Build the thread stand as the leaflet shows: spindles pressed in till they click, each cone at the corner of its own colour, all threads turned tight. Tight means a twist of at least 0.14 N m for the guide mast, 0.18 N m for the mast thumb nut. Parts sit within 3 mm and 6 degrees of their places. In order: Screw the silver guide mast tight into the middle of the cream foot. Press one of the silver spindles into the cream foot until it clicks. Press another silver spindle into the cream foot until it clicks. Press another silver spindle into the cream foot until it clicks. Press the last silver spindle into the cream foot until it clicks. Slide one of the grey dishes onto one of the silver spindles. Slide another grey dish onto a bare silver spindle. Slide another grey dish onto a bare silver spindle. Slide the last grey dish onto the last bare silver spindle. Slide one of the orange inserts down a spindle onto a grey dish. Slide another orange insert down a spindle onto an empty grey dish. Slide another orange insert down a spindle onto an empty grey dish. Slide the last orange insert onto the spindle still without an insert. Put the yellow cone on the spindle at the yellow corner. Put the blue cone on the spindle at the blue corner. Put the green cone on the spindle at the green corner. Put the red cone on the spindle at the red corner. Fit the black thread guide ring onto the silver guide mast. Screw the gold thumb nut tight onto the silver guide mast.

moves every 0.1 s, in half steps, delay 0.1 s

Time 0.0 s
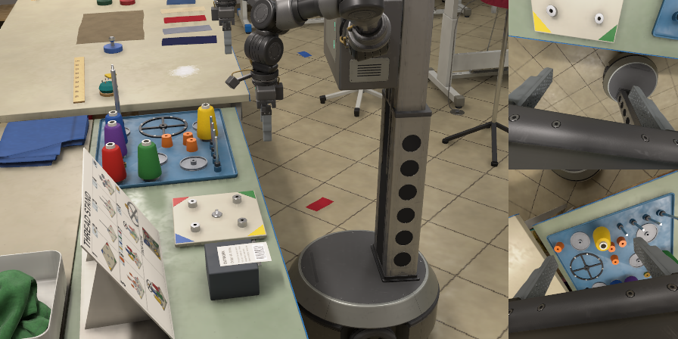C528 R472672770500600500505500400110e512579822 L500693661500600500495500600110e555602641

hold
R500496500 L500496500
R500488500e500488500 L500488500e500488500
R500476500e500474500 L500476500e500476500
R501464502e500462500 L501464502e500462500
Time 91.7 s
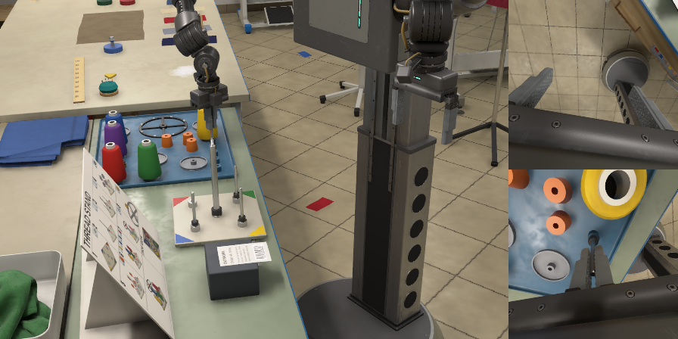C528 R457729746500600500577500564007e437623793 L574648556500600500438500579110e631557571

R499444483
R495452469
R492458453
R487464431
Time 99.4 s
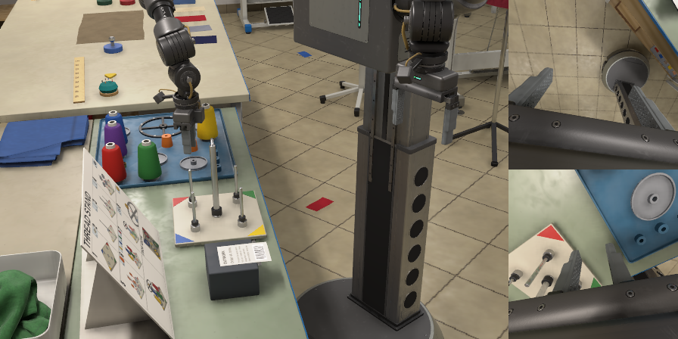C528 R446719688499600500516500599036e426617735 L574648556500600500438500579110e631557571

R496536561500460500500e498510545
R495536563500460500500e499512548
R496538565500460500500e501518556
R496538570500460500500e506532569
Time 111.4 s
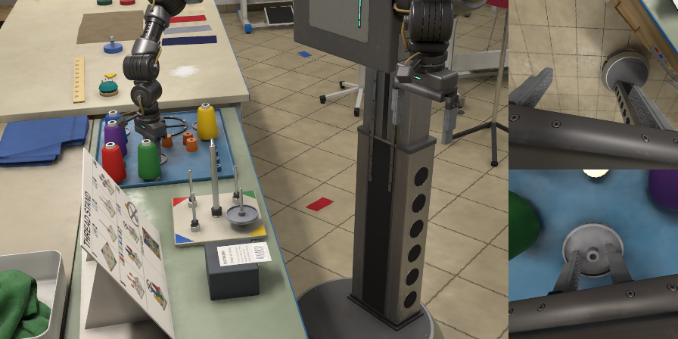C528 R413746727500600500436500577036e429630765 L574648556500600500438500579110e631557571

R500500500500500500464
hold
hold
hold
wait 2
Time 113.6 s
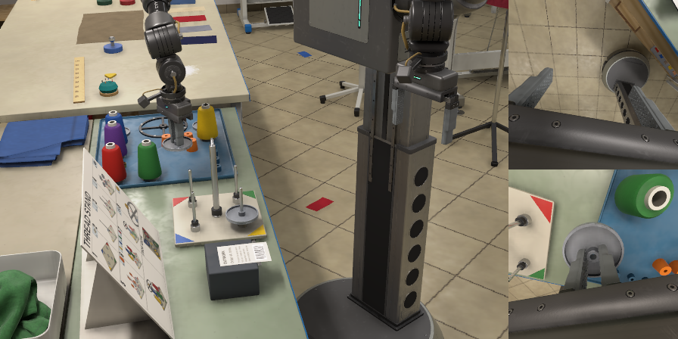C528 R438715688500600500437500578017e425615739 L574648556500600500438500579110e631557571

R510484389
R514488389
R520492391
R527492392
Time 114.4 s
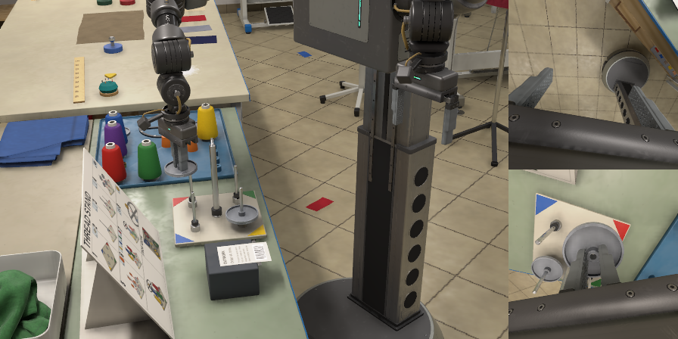C528 R446711643500600500438500578017e439615697 L574648556500600500438500579110e631557571

R532510425
R523516448
R514514472
hold
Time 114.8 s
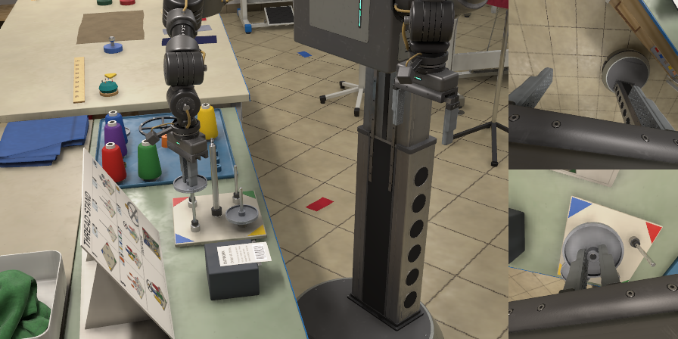C528 R453712626500600500438500578017e451618682 L575648556500600500438500579110e631557571

R500500500
hold
R500500500
R500502500
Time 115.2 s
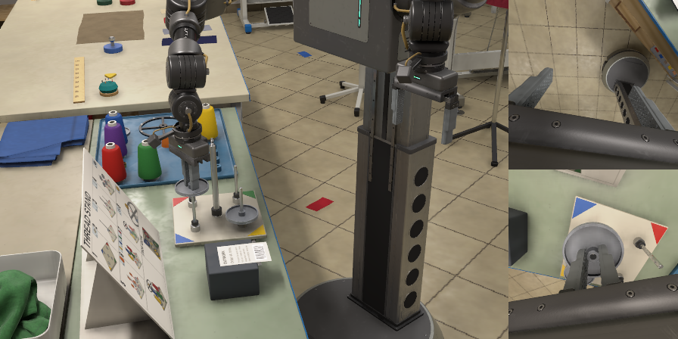C528 R453713625500600500438500578017e452619681 L574648556500600500438500579110e631557571

R500506500
R498512501
R498516501
R498532501
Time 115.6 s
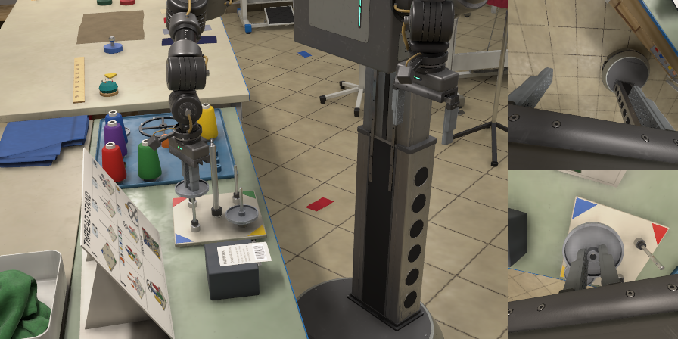C528 R453715625500600500438500578017e452620681 L575648556500600500438500579110e631557571

R500554500
R500570500
R500576500
R498566501
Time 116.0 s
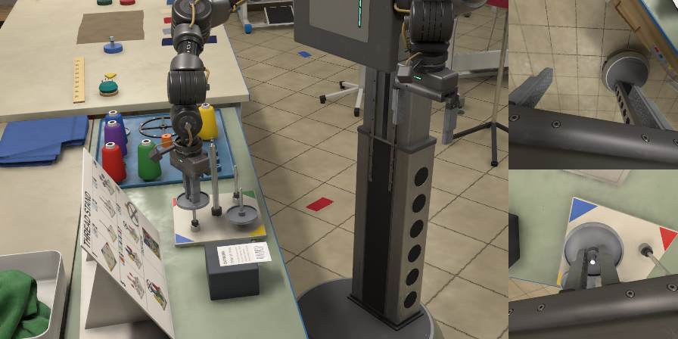C528 R453724625500600500438500578017e456627679 L575648556500600500438500579110e631557571

R500548500
R500528500
R498516501
R498510501500500500519
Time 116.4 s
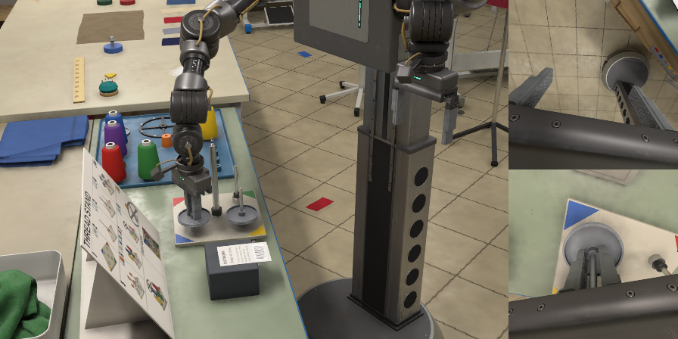C528 R453735625500600500438500578017e460634678 L574648556500600500438500579110e631557571

R500504500
hold
hold
hold
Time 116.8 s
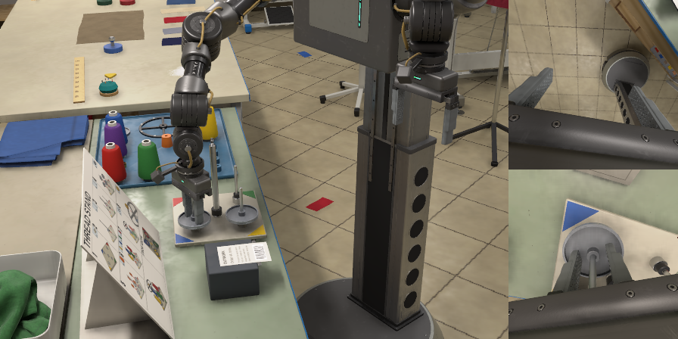C528 R453736625500600500438500578036e461635677 L574648556500600500438500579110e631557571

hold
R500470500
R498440501
R498414501
R500406504e464428512
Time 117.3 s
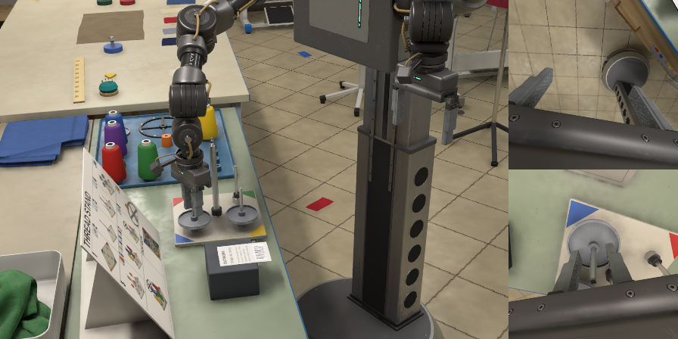C528 R453729625500600500438500578036e458631678 L574648556500600500438500579110e631557571

R495416509500502500500
R490434522502504499500
R476452545502510499500
R463460571501514497500
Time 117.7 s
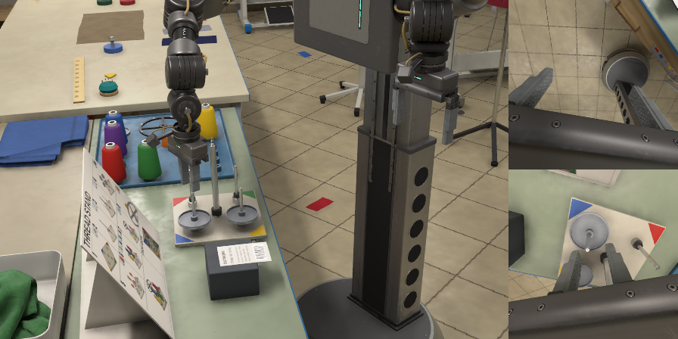C528 R452713628499600500439500580036e451619682 L575648556500600500438500579110e631557571

R453470591499516498500
R449476599500518500500
R449480603502520499500
R451484602502520499500e453476597
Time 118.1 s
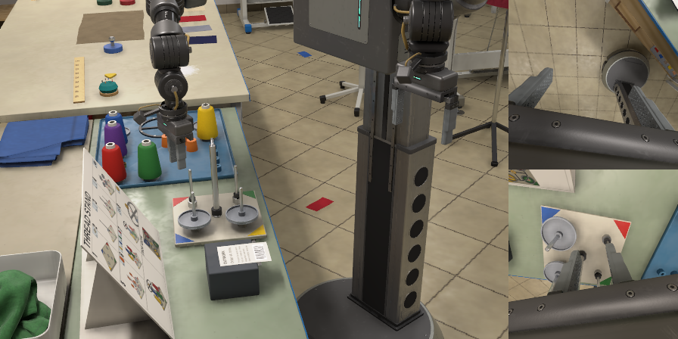C528 R442707646499600500450500587036e438614699 L574648556500600500438500579110e631557571

R450486601500520500500e459464595
R450488601500522500500e464472597
R450492605501522497500e468484601
R450492605501522497500
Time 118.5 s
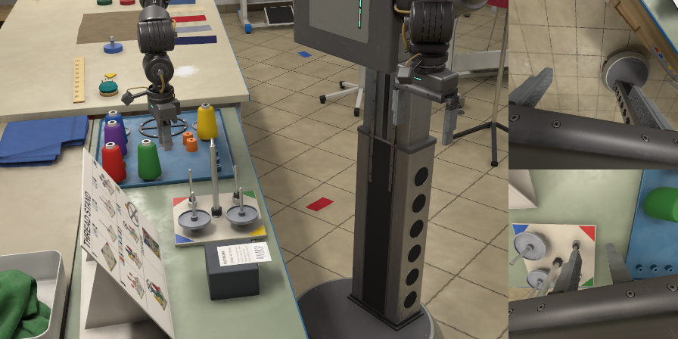C528 R432704667499600500463500593036e429609719 L575648556500600500438500579110e631557571

R451496607500524500500
R454498603500524500500
R454498605500524500500
R456500603502524499500
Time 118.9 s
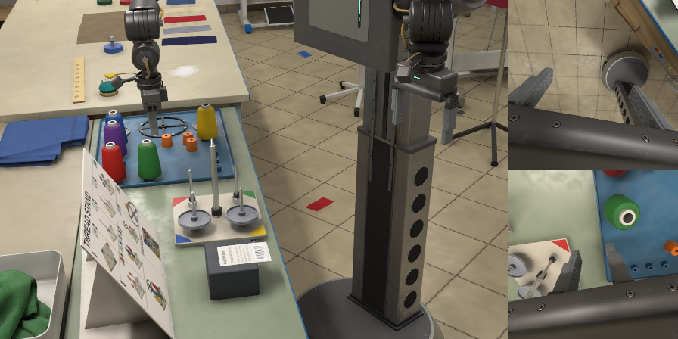C528 R422703689500600499480501598036e425607741 L574648556500600500438500579110e631557571

R454502605502526499500
R454504605500526500500
R455506607500524500500
R456508604501524502500
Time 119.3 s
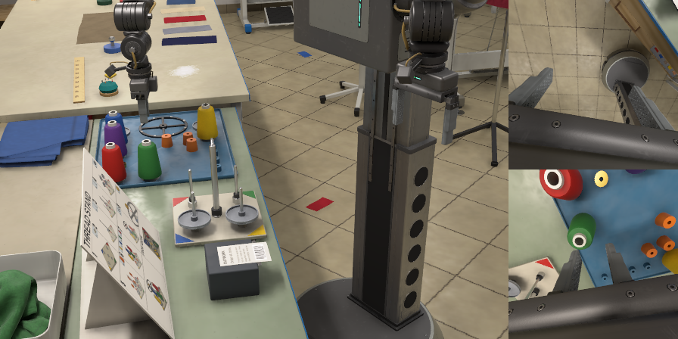C528 R413704710500600500498500600036e425608761 L574648556500600500438500579110e631557571

R457510606501524502500
R458512604500524500500
R456514604502524499500
R456516604502524499500
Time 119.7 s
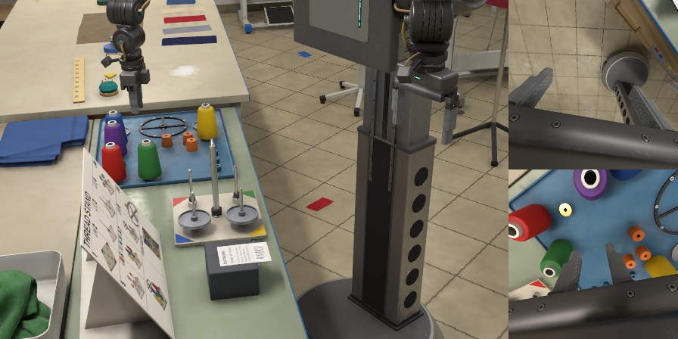C528 R405705729500600500513500599036e430609778 L574648556500600500438500579110e631557571

R456516604500524500500
R454518603501524502500
R452522600501522502500
R449524599500522500500
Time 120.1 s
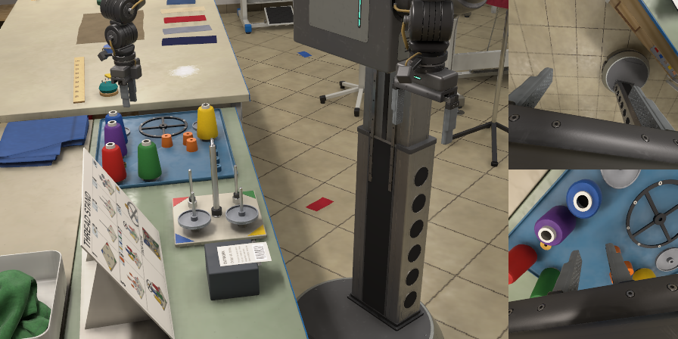C528 R396709751500600500530500596036e434611789 L574648556500600500438500579110e631557571

R447530593500522500500e497512499
R443538584501520502500
R447550567501518502500
R455566551501516502500
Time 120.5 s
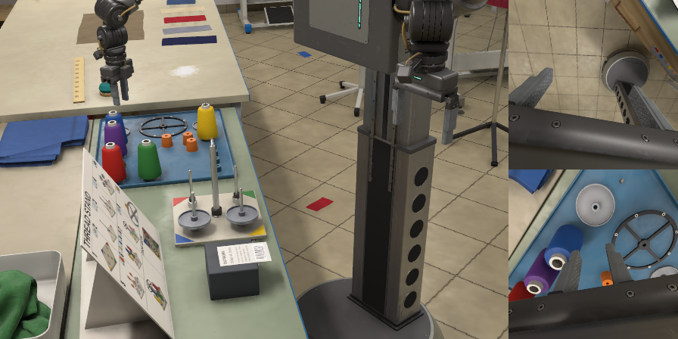C528 R383716772500600500545500589036e434615789 L575648556500600500438500579110e631557571

R466580532501514502500
R477586517501514502500
R489574505500512500500
R497554499500508500500
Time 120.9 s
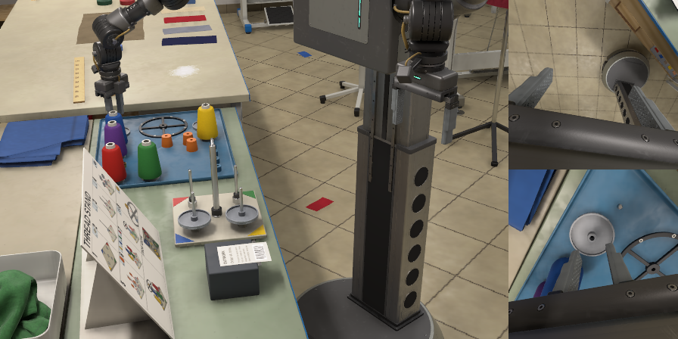C528 R377732779500600500554500584036e431628777 L574648556500600500438500579110e631557571

R499528498
R500510500
hold
hold
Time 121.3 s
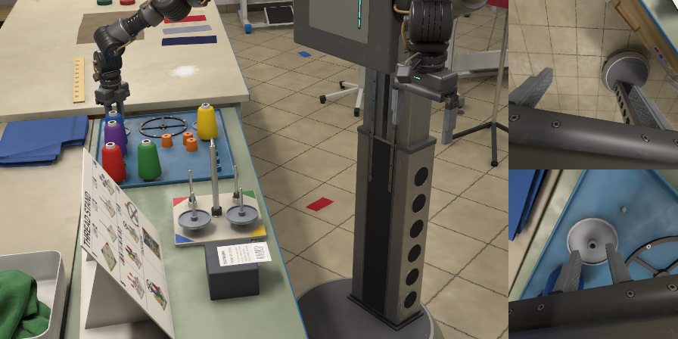C528 R377738779500600500556500583036e432635772 L574648556500600500438500579110e631557571

R499516498
R499530498
R500536500
R498530501
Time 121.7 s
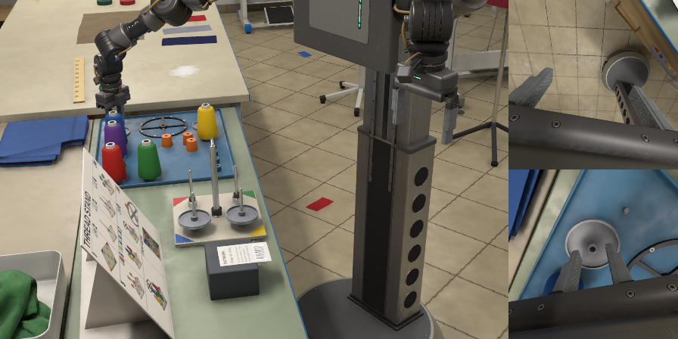C528 R377741778500600500556500583036e432639769 L574648556500600500438500579110e631557571

R500522500
R500512500
R501506502
R500502500
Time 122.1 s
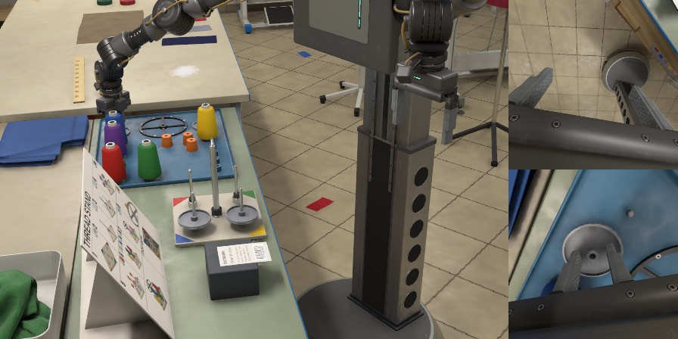C528 R377745779500600500556500583036e433645765 L574648556500600500438500579110e631557571

hold
R499500498500500500464
hold
hold
hold
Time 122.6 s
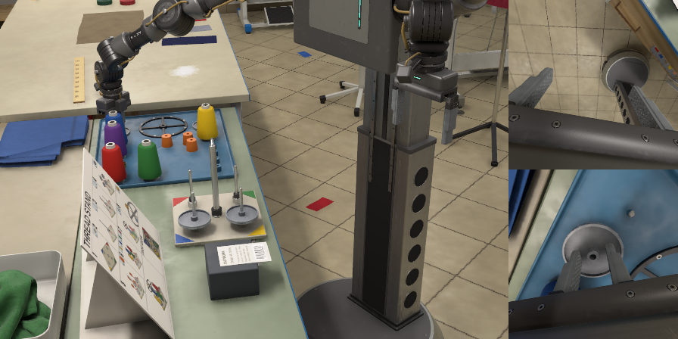C528 R377746778500600500556500583028e434646764 L574648556500600500438500579110e631557571

hold
hold
R503496501
R508484503
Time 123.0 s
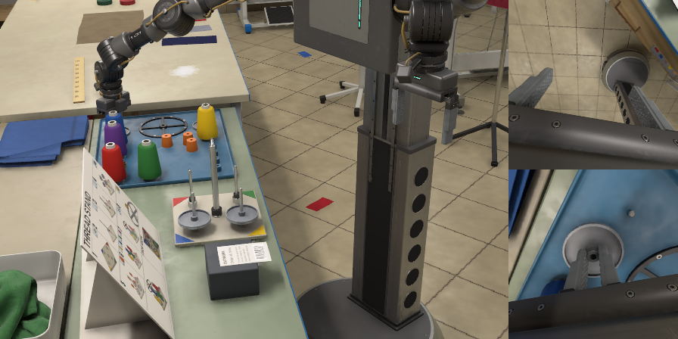C528 R377746779500600500556500583017e434646764 L574648556500600500438500579110e631557571

R519470503
R540460502
R562454497
R578452488
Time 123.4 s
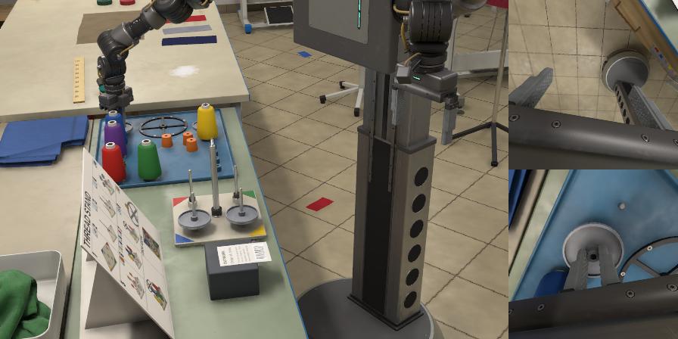C528 R379742779500600500556500583017e433635777 L574648556500600500438500579110e631557571

R589452474
R593454459
R592458446499502498500
R589462435
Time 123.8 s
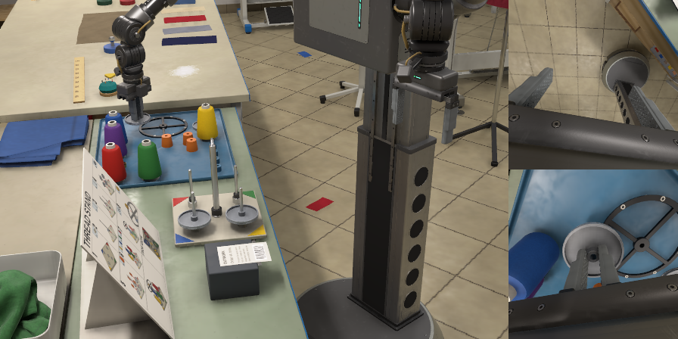C528 R397731774499600500556500583017e440623797 L575648556500600500438500579110e631557571

R584468428
R579470422
R577472416
R572476411
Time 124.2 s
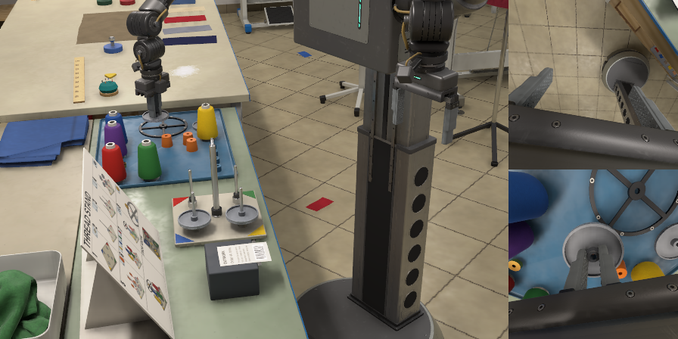C528 R414724760499600500557501582017e443620802 L575648556500600500438500579110e631557571

R569478408e472502456
R566478407
R566478406
R564480406502502499500
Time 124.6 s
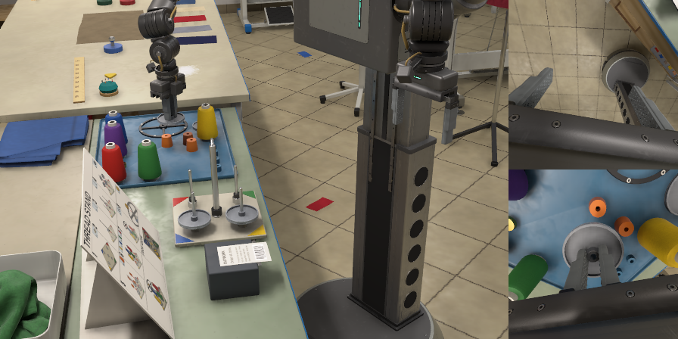C528 R429718741499600500557501582017e438620794 L574648556500600500438500579110e631557571

R563480405
R560482404e461504397
R561484401499500498500e462486383
R560486402e465470371
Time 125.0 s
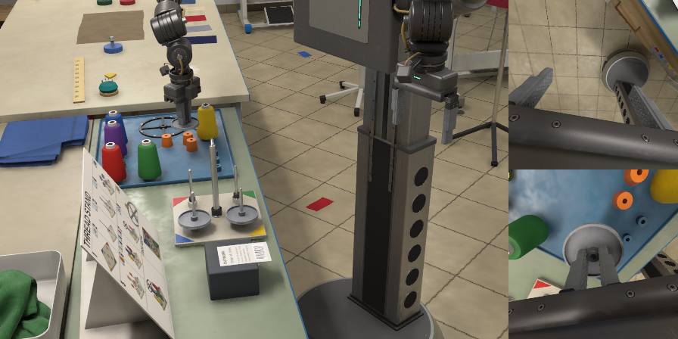C528 R442714722499600500558500582017e430623776 L574648556500600500438500579110e631557571

R558486404e477474364
R560486402e488478359
R558488403e498474361
R558492403
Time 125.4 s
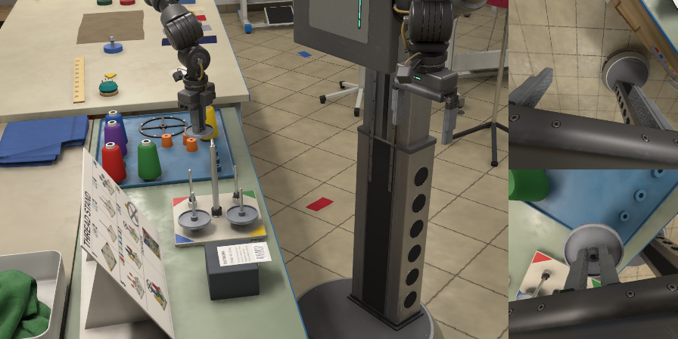C528 R454711702500600500558500582017e425617748 L574648556500600500438500579110e631557571

R558494403500502500500
R558496403
R557500401e535502382
R556504403e543486383
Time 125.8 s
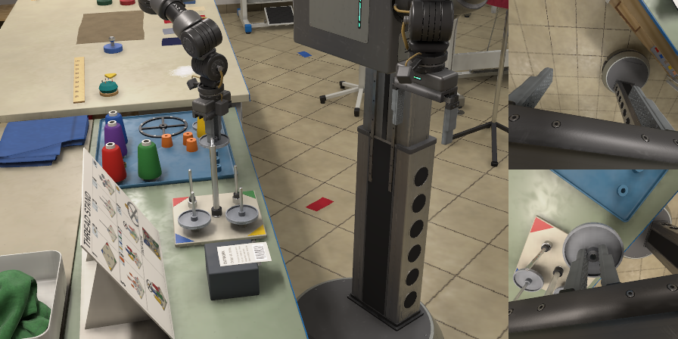C528 R466710682500600501559500581017e428616721 L574648556500600500438500579110e631557571

R553508411e546484395
R544510426
R533514446
R519512470
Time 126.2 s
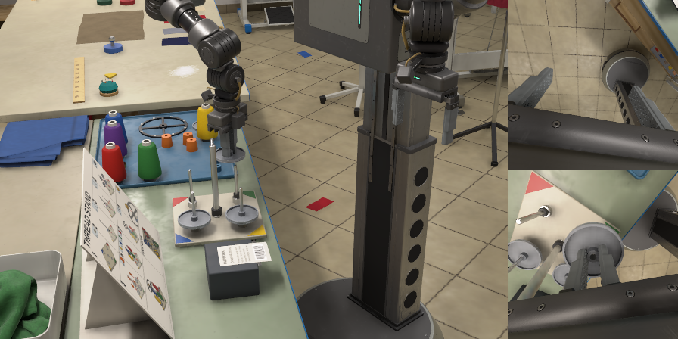C528 R476712663500600501558500581017e437615700 L575648556500600500438500579110e631557571

R508506488
hold
hold
hold
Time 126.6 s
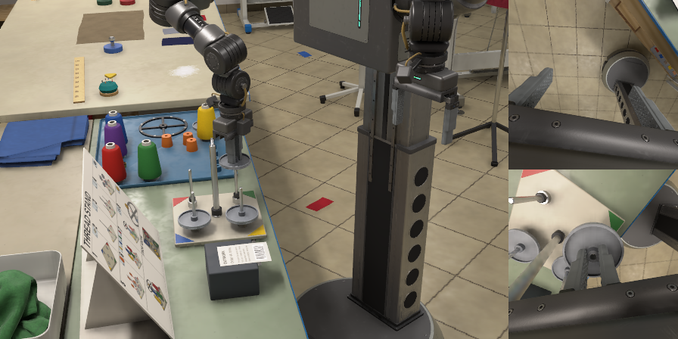C528 R479713659500600500559500581017e440616696 L574648556500600500438500579110e631557571

R500504500
R500508500
R500514500
R498522501
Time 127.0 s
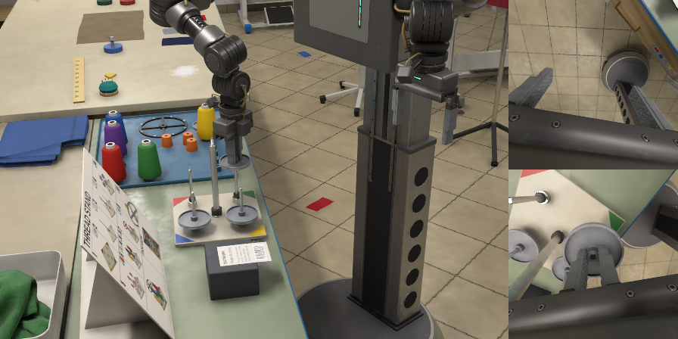C528 R479714659500600500558500581017e440617696 L575648556500600500438500579110e631557571

R499542503
R501562502
R500574500
R500572500
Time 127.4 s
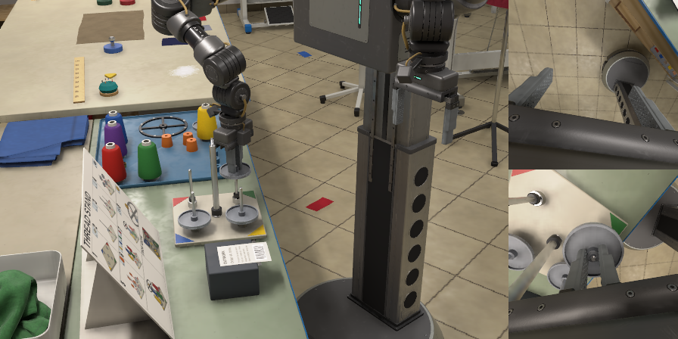C528 R479721659500600501558500581017e441624696 L575648556500600500438500579110e631557571

R500558500
R500538500
R500522500
R500512500500500500519
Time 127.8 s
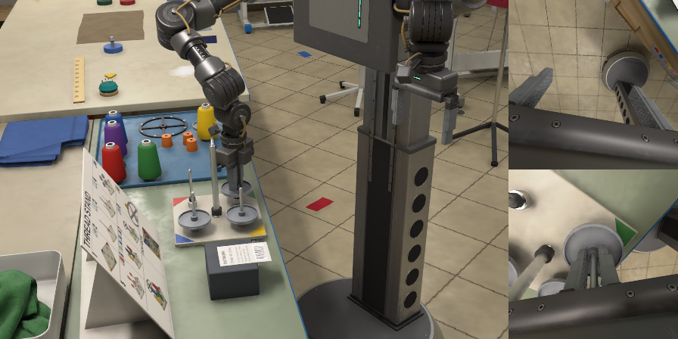C528 R479735659500600501558500581017e443633696 L574648556500600500438500579110e631557571

hold
R500500500
hold
hold
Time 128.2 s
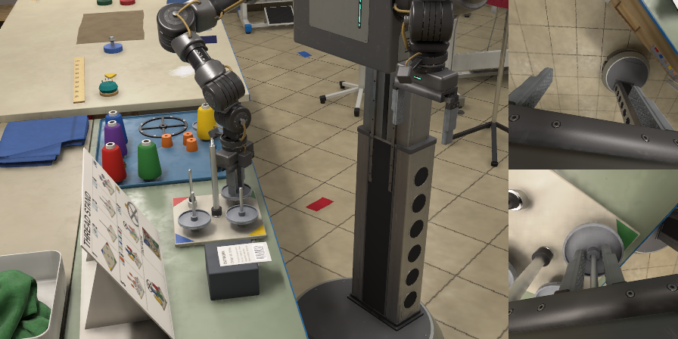C528 R479736659500600501558500581032e444634696 L574648556500600500438500579110e631557571

hold
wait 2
R500472500e491474500
R500442500e486450498
R498410501e482430499
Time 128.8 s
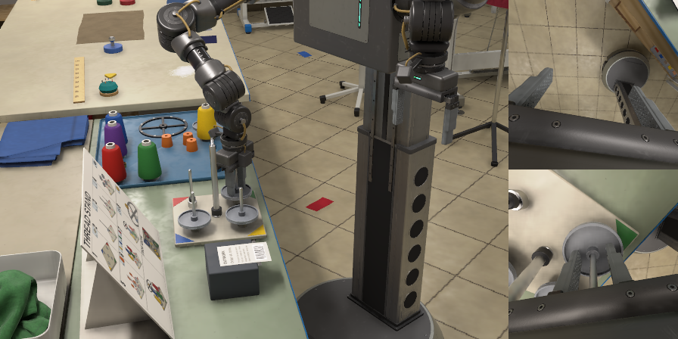C528 R479735659500600501558500581036e443633696 L574648556500600500438500579110e631557571

R501394502e483420501
R501386502e486412502
R500384500
R499382498e496396502
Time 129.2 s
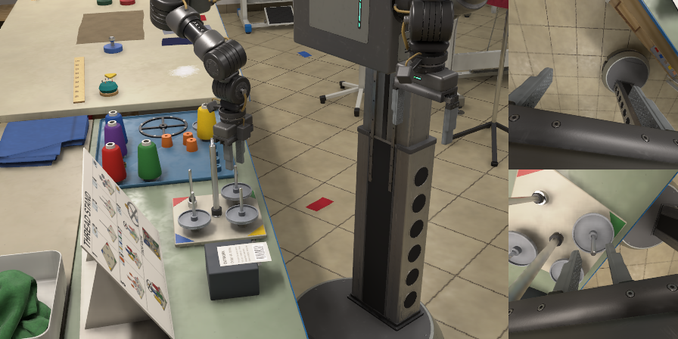C528 R479714659500600500558500581036e440617696 L574648556500600500438500579110e631557571

R500386500e503386503
R502392499e506394508
R501400502e506414515
R501422502e503438516
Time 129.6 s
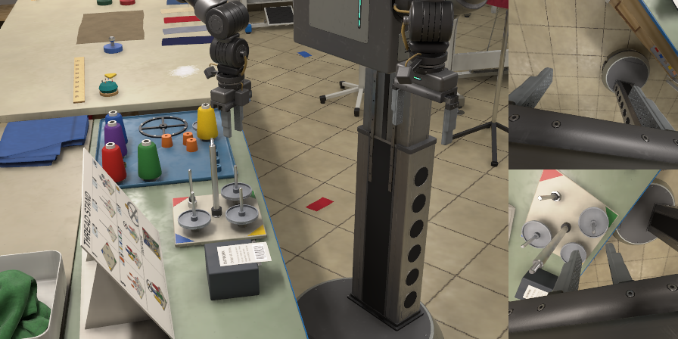C528 R479691659500600500558500581036e440595697 L574648556500600500438500579110e631557571

R501448502e501458513
R500474500
hold
hold
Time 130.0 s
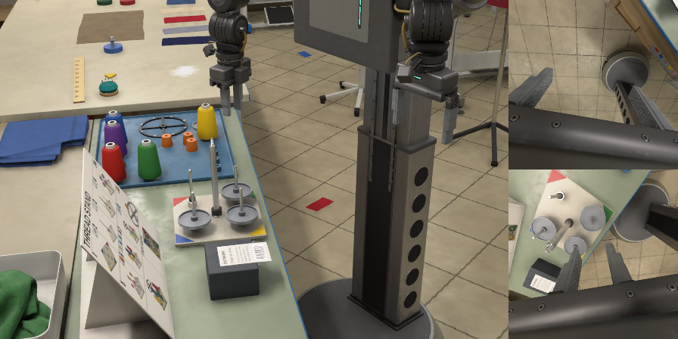C528 R479679659500600500558500581036e440586699 L575648556500600500438500579110e631557571

hold
B500500499
B500500491
B500500475
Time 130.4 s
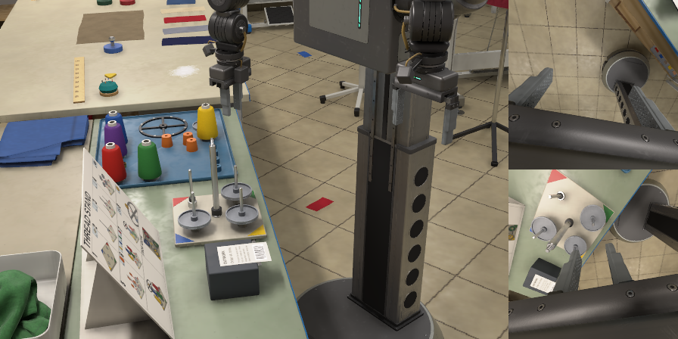C528 R479679659500600501558500581036e440586699 L574648556500600500438500579110e631557571

L496500502 B500500457
R495502504 B500500443
R493502505 L493498503 B500500434
B500500429
